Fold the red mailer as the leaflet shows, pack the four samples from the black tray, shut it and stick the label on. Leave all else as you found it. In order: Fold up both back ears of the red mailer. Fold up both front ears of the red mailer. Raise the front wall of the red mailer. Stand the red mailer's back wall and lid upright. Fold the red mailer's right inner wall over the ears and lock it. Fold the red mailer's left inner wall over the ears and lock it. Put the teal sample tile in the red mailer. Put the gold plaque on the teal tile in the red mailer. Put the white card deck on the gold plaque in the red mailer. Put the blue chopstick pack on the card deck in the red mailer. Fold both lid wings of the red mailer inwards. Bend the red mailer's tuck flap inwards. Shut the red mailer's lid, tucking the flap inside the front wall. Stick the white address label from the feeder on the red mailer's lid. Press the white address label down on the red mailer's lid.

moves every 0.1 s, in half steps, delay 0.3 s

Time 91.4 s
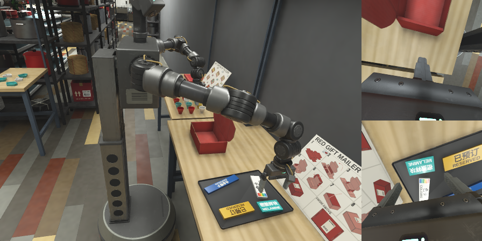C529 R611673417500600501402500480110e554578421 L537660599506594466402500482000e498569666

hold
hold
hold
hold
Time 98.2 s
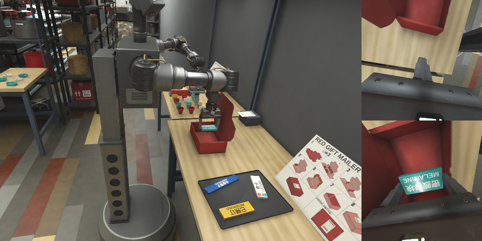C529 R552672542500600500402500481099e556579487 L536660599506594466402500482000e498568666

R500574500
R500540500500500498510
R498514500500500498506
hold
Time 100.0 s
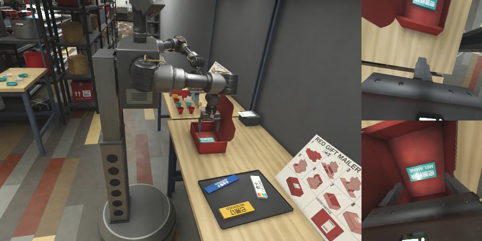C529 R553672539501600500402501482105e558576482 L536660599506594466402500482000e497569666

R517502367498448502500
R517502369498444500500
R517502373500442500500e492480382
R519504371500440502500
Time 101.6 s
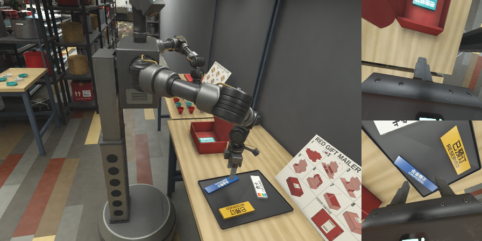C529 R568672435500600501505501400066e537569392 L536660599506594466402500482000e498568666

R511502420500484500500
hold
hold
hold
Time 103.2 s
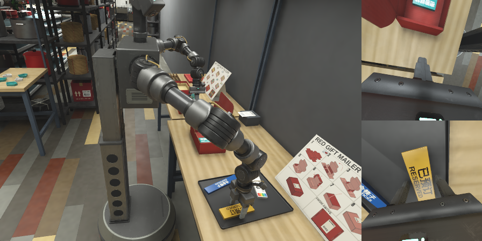C529 R572696409500600500534500406066e533583390 L536660599506594466402500482000e498568666

R500498500500500500460
hold
hold
hold
R500500500500500500460
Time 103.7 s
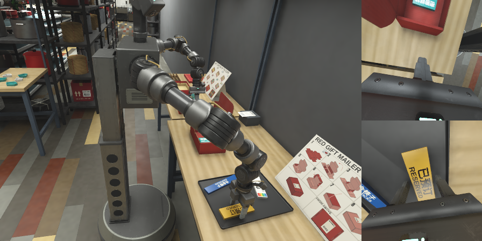C529 R572696409500600500534500406066e533583390 L536660599506594466402500482000e498568666

R498500500500500500460
R498500500500500500490
R500500500500500500490
R500500500500500500490
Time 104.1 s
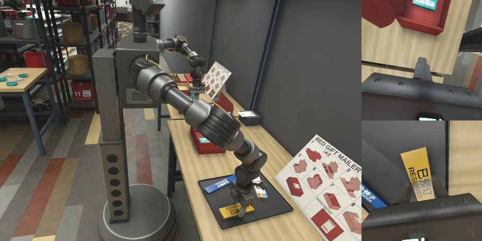C529 R572696409500600500534500406049e533583390 L536660599506594466402500482000e498568666

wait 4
R500484500
R500464500
R500424506
R495392518500504500500e483436475
R492388548500522500500
R485408582500544500500
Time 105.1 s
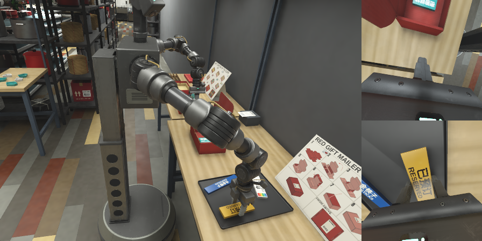C529 R572691409500600500534500406049e531578387 L536660599506594466402500482000e498568666

R484448610500556502500
R483476627500562502500
R481496633500562502500e564508568
R479498633502562500500e561510572
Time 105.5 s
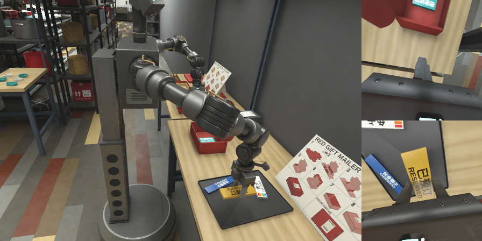C529 R570671421502600500514500401049e532570387 L536660599506594466402500482000e498568666

R479498631502562500500e563512584
R479500631502562500500
R479500633500562500500
R477502631500562500500
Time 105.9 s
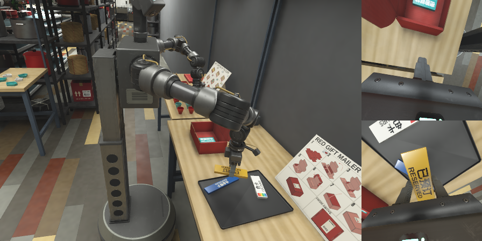C529 R567670448501600500470500405049e545572402 L536660599506594466402500482000e498569666

R479500631500562500500e548514616
R479502633502564500500e544498628
R479502631502562500500e535496631
R477502629502562500500
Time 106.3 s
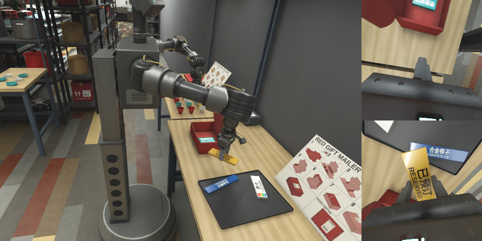C529 R562670475501600500433500426049e556576424 L536660599506594466402500482000e498568666

R477500629502560500500e514506627
R477502631502554500500e505500636
R479504629500534500500e497498634
R477504631
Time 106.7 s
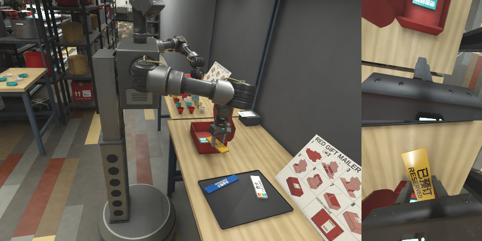C529 R558671502500600500407500462049e562576450 L536660599506594466402500482000e498568666

R479500633
R480500623
R485502578
R495498528
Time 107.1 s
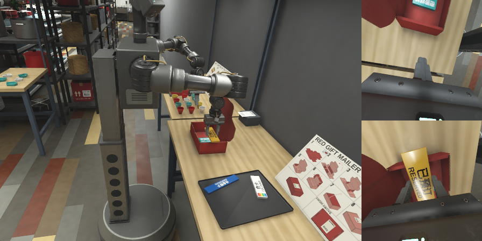C529 R554671529500600500402500482049e559577478 L536660599506594466402500482000e497569666

hold
hold
hold
hold
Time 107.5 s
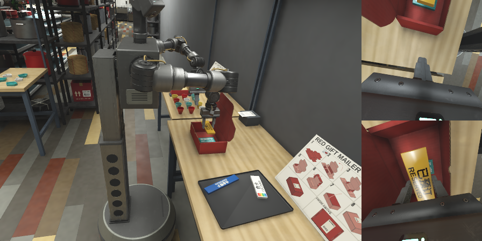C529 R551672543500600500402500482049e556578487 L536660599506594466402500482000e498568666

R500538502
R500574500
R500596496
R502588496e484552511
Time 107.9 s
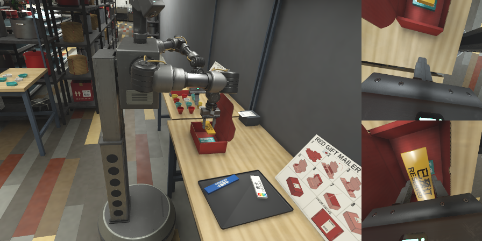C529 R552672542500600500402500481049e556580487 L536660599506594466402500482000e498568666

R500564498e486538511
R498536502500500498513
R498514500
hold
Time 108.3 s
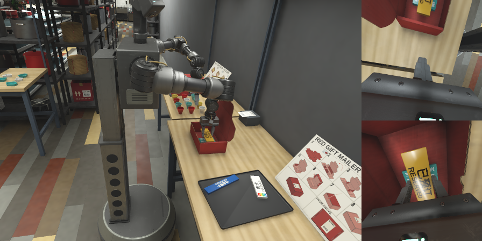C529 R552690542500600500402500481049e553591490 L537660599506594466402500482000e498568666

R502500498
hold
hold
hold
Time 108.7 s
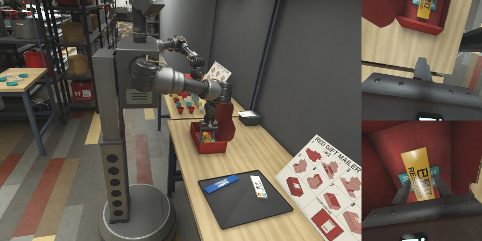C529 R552693542500600500402500482062e552592490 L536660599506594466402500482000e498568666

R498446500
R498394496
R505374478
R508394452e530422445
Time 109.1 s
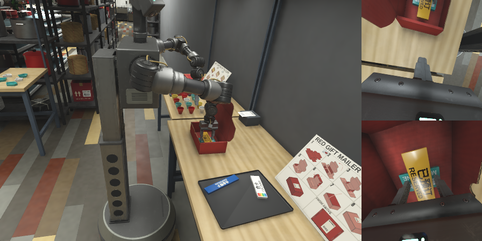C529 R552690542500600500402500482062e553591489 L536660599506594466402500482000e498568666

R515438414500502500500e529450413
R522474383e526474385
R525498365500504502500e521488371
R527502363500506502500
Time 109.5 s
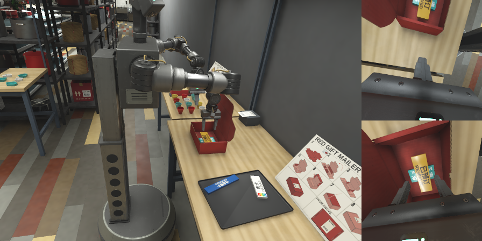C529 R553669533501600500402501482062e559576478 L536660599506594466402500482000e498568666

R527502369500508502500
R533500369500510500500
R541504373498508500500
R552504376498508500500e478490391
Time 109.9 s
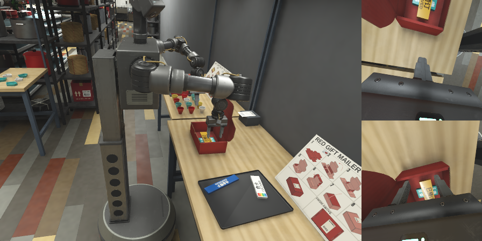C529 R559669506501600501401501486062e562574451 L536660599506594466402500482000e497569666

R568506384500508500500e475484405
R578506391500508500500
R588508399500508500500
R593504409500508500500
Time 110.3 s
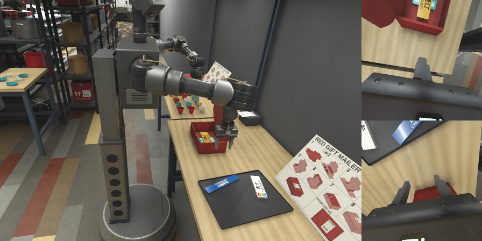C529 R569670481501600500400501492062e558572428 L536660599506594466402500482000e498568666

R601506414500510500500
R605506416500510500500
R607508420
R599506425498504498500
